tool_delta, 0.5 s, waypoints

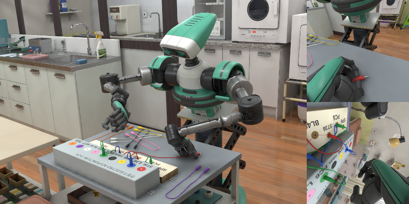R -206 499 1330, -61 42 -67, 74 1 -67, 11, tips 17 28 107, 17 66 108, 6 43 74, -10 40 66, -21 39 59. L 151 680 1430, 53 85 5, 10 0 -100, 0, tips 19 -35 105, 21 -56 107, 7 -44 68, -10 -40 61, -21 -41 55. Base. Camera 676, -1 28 96, 100 5 0

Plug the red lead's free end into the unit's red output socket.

R500501500500500500501t500500500i500500500m500500500r500500500l500500500 L517500473500500500500t500494498i498506498m500499495r500499496l500499497 B500501500
